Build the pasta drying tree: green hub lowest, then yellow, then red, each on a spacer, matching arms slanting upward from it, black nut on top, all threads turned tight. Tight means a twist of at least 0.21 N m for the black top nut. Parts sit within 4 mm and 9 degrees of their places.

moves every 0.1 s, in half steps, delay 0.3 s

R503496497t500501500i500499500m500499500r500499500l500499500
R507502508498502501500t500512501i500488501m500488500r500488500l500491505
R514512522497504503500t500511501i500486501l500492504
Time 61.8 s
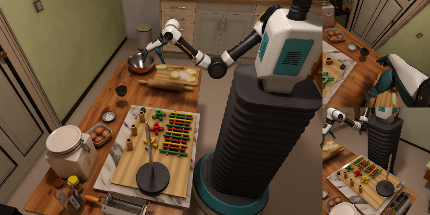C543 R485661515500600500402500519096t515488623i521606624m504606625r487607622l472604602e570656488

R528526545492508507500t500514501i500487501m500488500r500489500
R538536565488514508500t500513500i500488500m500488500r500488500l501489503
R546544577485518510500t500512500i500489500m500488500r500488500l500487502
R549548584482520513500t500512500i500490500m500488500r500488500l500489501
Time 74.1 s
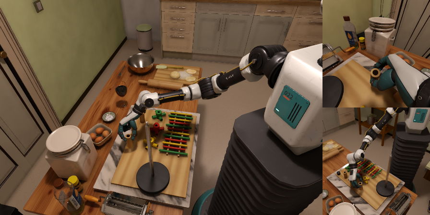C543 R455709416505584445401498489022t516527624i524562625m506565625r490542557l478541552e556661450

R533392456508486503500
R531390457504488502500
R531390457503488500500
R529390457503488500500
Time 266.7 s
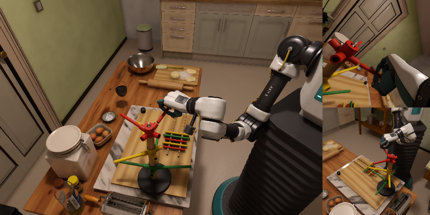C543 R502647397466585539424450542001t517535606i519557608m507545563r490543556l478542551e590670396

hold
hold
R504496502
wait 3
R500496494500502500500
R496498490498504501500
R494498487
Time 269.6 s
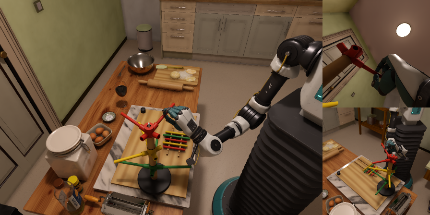C543 R500645394419498559492402484000t518537605i519557608m507545563r490543556l478542551e601678420

R498500494510496512500
R499496493484504479500
R501494492468510454500
R499494490461514443500
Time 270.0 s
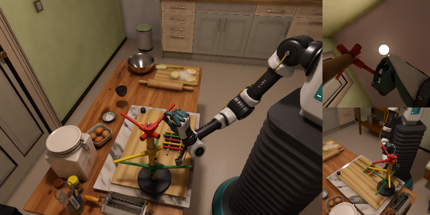C543 R500644393423455546527412461000t517537605i519557608m507545563r490543556l478542551e591675431

R496494493458514439500
R495496494455514439500
R495496494455514439500
R495494494455514439500
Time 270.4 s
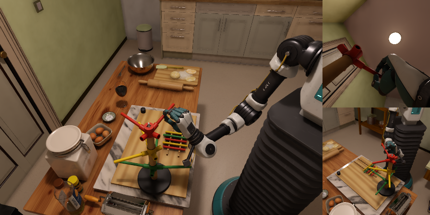C543 R500645393419493558495402481000t517536606i519556608m507545563r490543556l478542551e598678425

R496496495456514437500
R495496494456514437500
R495498494456514437500
R493498495456514437500
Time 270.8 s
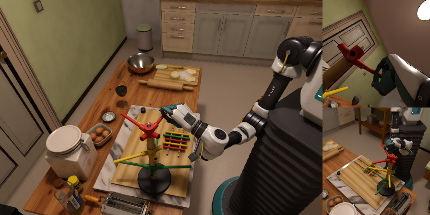C543 R499646393433545559455412515000t517536606i519556608m507545563r490543556l478542551e603677407

R495498494459512443500
R496498493470508457500
R499498493492502488500t504515492i504484489
R501498492516494521500
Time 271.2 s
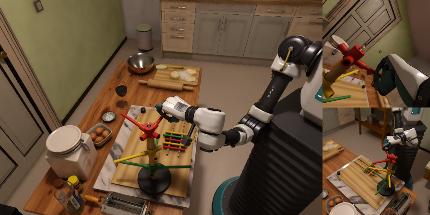C543 R499647393466583544427447543000t517536606i519556608m507545563r490543556l478542551e591669393

R505500490534490545500
R505502490543488555500
R503504492545486561500
R501504492545486561500
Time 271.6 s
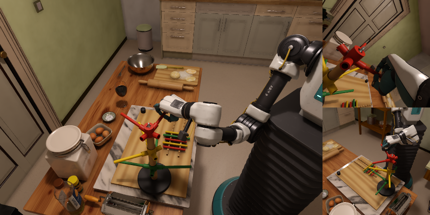C543 R499647392466584543426448543000t517537606i518556608m507545563r490543556l478542551e587666391

R499504493545484561500
R499504493547484563500
R499506493545484561500
R499506490545484561500
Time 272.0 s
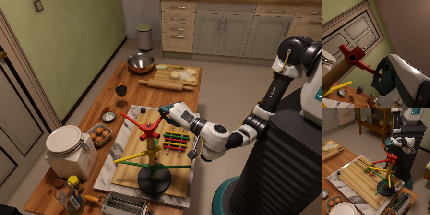C543 R499646392434546560453413516000t517537606i518557608m507545563r490543556l478542551e601675401

R498506491545484561500
R496506493545486561500
R498504494542488554500
R496502493532490543500t503515493i504483488
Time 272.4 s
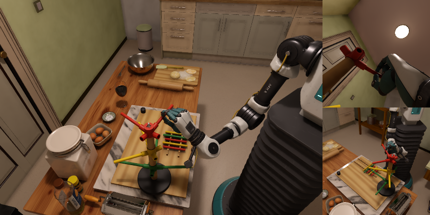C543 R498645392419495559494402483000t518537606i518557608m507545563r490543556l478542551e600678419

R496500493509496511500
R498496491485504476500
R501494492468510454500
R498494491459514443500
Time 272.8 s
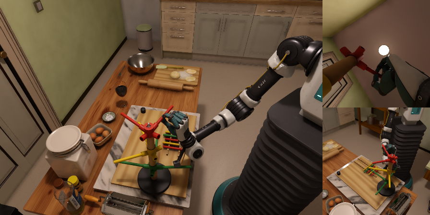C543 R498645391424455546528413460000t518537606i518557608m507545563r490543556l478542551e590674429

R496494493455516439500
R496494493456514437500
R495494494456514437500
R493496495455514439500
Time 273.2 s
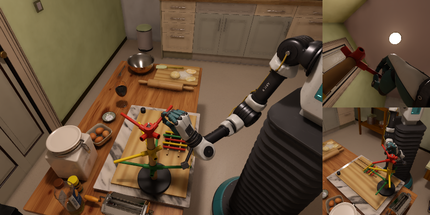C543 R498645391419493558495402482000t517536606i518556608m507545563r490543556l478542551e597677422

R495496494455514439500
R495496494456514437500
R495496494456514437500
R495498494455512439500
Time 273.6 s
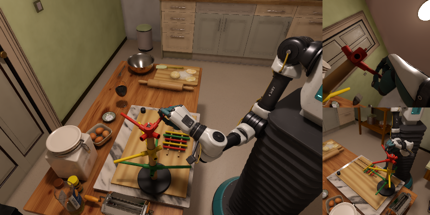C543 R498647391433545559454412515000t517536607i519556608m507545563r490543556l478542551e601676406

R495498494459512443500
R496496493468510454500
R498496491487504479500
R501498492505498506500
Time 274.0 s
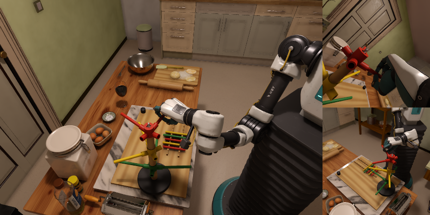C543 R498648390465583544427447543000t517536607i519556608m507545563r490543556l478542551e591668392

R503500492514494519500
R503500495516494521500
R504498499510496512500
R504498505
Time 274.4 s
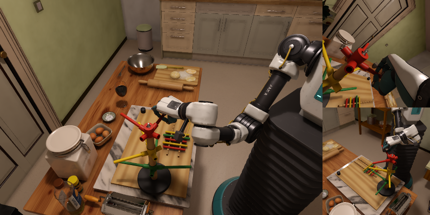C543 R498648390474588539423456547000t517536606i518556608m507545563r490543556l478542551e584664389

R500498506500494500500
R495498507500488500500
R498496504500490500500
hold
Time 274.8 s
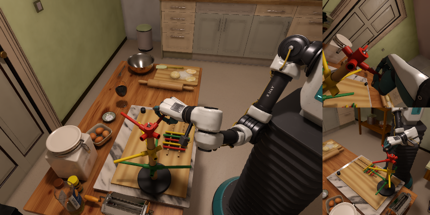C543 R498648390466584543425448542000t518536606i518556608m507545563r490543556l478542551e589667390

hold
R502498496511496519500
R501500492526492539500
R503502492536488556500
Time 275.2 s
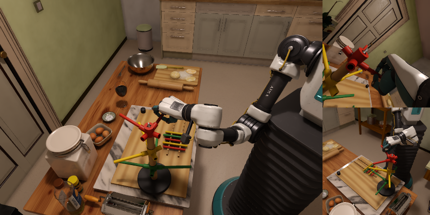C543 R497648391464584541423449538000t518536606i518556608m507545563r490543556l478542551e589668392

R505502493541486565500
R503504495543484568500
R500504494543484568500
R500504494540486561500
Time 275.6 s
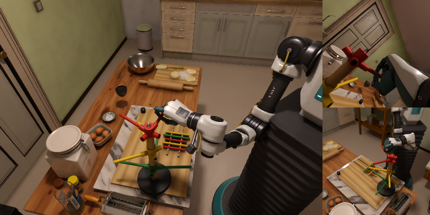C543 R496647391440562552440423523000t518536606i518556608m507545563r490543556l478542551e597673397

R500504494533488551500
R502500499521492530500
R504498502509496513500i504483487
hold
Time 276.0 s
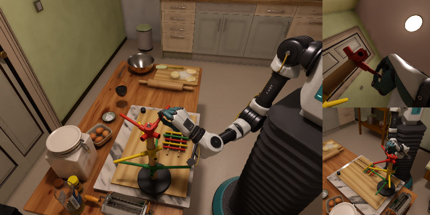C543 R496646391418514556479403493000t518536606i518556609m507545563r490543556l478542551e601678415

hold
hold
hold
hold
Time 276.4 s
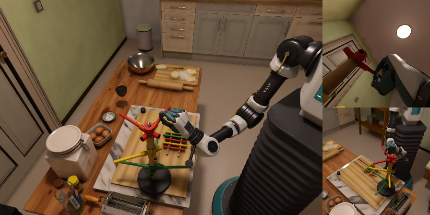C543 R496646391416502554488402486000t518536606i519556608m507545563r490543556l478542551e600678421

hold
R500496500
hold
hold
hold
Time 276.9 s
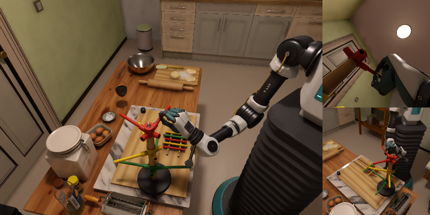C543 R496646391416503554488402486000t518536606i519556608m507545563r490543556l478542551e600678421

R504498499500498500500t502507497i502491494
R504496499500496500500t500501500i500499500
R504496499t500498500i500502500
R509496498t499496500i499504500
R520496493t500492500i499509499m500499503r500499502l500499501
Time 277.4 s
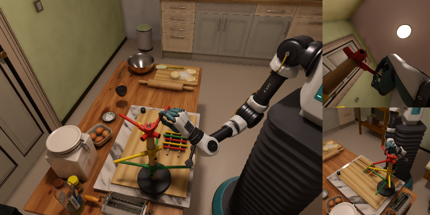C543 R496646391416503553488402486000t518536606i519556609m507545563r490543556l478542551e600678421

R535498491502500499500t499493500m500499506r500500504l501497503
R543516500508498491500t500497500i500504500r500499505l501498505
R544536514517496480500i500501500m500500506r500497505l500499503
R535558531525492468500t500501500m500500505r500497504l500500502
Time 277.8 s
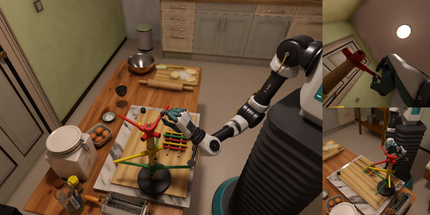C543 R499646390415503553488402486009t518530607i518563608m507545564r490543557l478541551e601678422

R521572543531490460500m500499505r500498503l500500502
R511576546533488456500r500500502
R505574546533488453500r500500502l500500502
R504572544530490450500l500500502
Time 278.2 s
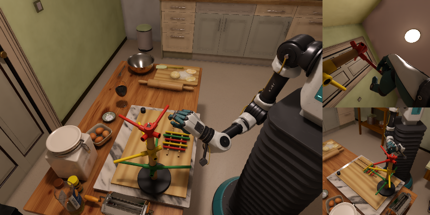C543 R506655394414511550472408473011t518529607i518565608m507544572r490540563l478539556e612680429

R504570544528490449500r500500502
R501564541523492451500l501500502
R500560540522492452500
R500556537517492453500
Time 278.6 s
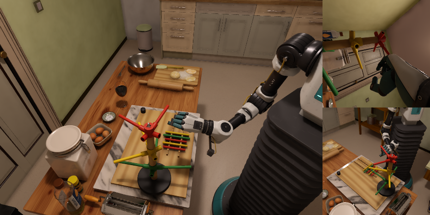C543 R507672404417530548447431451010t518529607i518566608m507543574r490540565l478539558e619678444

R500554537516492454500
R500550534513494454500
R500552534509494452500
R502552533505494451500
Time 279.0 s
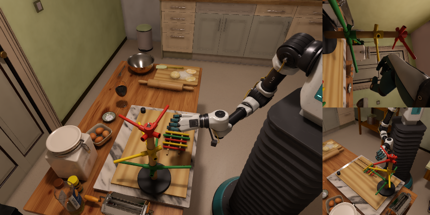C543 R508686413428550548432459439010t518529607i518566608m507543574r490540566l479539560e622676453

R503554534504492449500
R505552536498490449500
R506550534494490450500
R508548533488488452500
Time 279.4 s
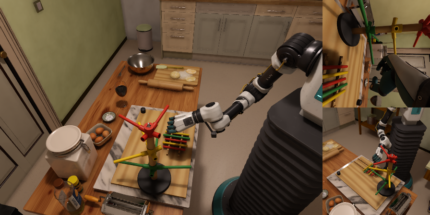C543 R508698421445569548426487434010t518529607i518566608m507543574r490540566l479539560e617673459

R511546531483486456500
R515540529477484462500
R517536525471482464500
R517530522468482472500
